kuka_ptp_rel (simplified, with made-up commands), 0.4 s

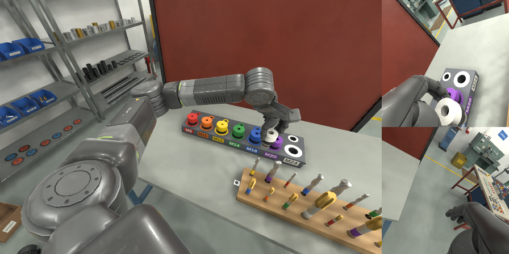R joints -39 87 91 102 92 -102 10, 328 -508 354, 0 0 -100, 100 0 0, 96, tips 15 -12 123, 21 106 124, 4 106 125, -13 107 122, -28 104 102. L joints 81 45 -71 106 63 -73 38, 524 149 144, -2 0 -100, -93 36 2, 40, tips 16 -18 125, 24 -73 126, 6 -73 126, -10 -41 57, -22 -42 51. Torso joints 290. Base. Head 46 41. Camera 72 59 536, 50 54 -68, 71 -70 -3

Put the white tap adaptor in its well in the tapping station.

R: PTP_REL {A1 0.07, A2 0.10, A3 0.08, A4 0.00, A5 0.03, A6 -0.12, A7 0.09}
L: PTP_REL {A1 3.79, A2 -14.80, A3 -1.18, A4 -18.56, A5 -1.65, A6 -0.38, A7 -1.07}
L: GRIP(25.3)
L: SET_ring({ring_x -0.9, ring_y -1.1, ring_z -1.0})
